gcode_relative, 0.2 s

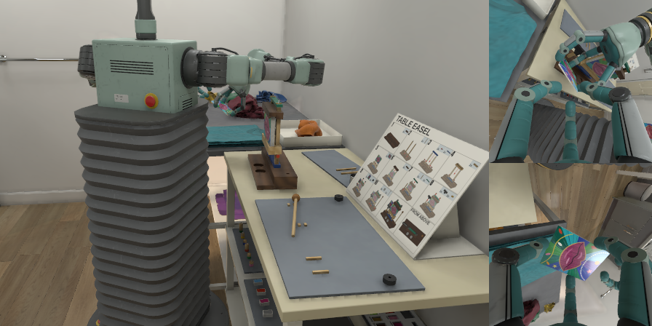R 457 -93 214, -1 58 -82, -1 82 58, 80, tips 0 -46 147, 43 24 147, -43 25 146. L 449 -9 264, 1 -82 -58, 0 -58 82, 33, tips 0 25 146, 21 -12 147, -21 -12 146. Base. Camera -1154 -723 571, 90 30 -33, 32 -95 2

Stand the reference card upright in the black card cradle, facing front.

T1 G91 G1 X0.0 Y0.0 Z0.0 A0.0 B0.0 C0.0 S64.8
T2 G91 G1 X-1.3 Y-12.8 Z-6.6 A-0.9 B-0.5 C-0.5 S33.4
